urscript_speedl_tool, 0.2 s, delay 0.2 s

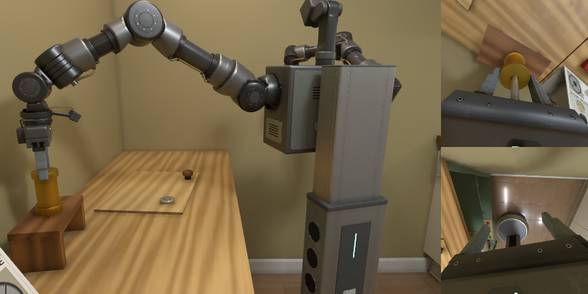R 362 201 1674, 0 100 0, 96 0 28, 110. L -443 248 767, 0 100 0, 41 0 -91, 60. Base. Camera 1283, 0 23 97, 100 0 0

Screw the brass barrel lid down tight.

speedl(in_tool([0.000, 0.000, 0.000, 0.00, 0.00, 0.00]), a=5) # right
rq_move(0) # right
speedl(in_tool([-0.003, 0.002, 0.001, 0.00, 0.00, -0.15]), a=5) # left
rq_move(82) # left
set_base([0.000, 0.000, 0.00])
